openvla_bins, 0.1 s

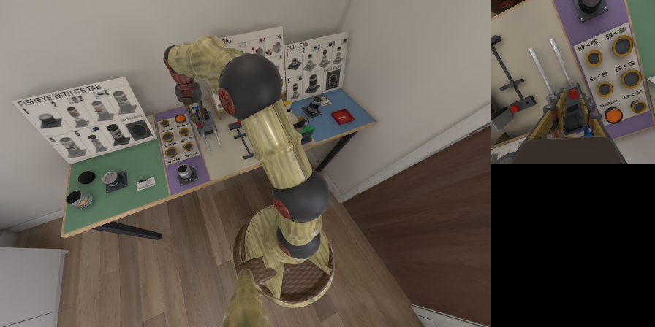R -230 -214 794, 0 49 87, -100 3 -2, 29. Base. Camera 713, 0 -49 -87

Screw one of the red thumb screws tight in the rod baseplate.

128 130 132 128 121 114 56 128 128 128
